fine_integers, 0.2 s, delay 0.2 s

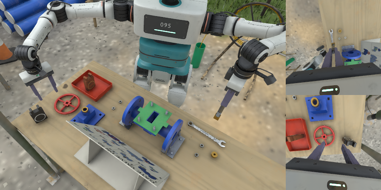R 461 -513 146, -1 1 -100, 82 -58 -1, 72. L 419 308 303, 0 0 -100, 93 -36 0, 11. Base. Camera 991 87 962, -61 -13 -78, -24 97 3
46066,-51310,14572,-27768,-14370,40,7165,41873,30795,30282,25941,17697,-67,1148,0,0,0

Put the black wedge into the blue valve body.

53560,-55911,14427,-28560,-13150,43,7165,41839,30784,30405,25942,17699,-79,1,-23,0,-1
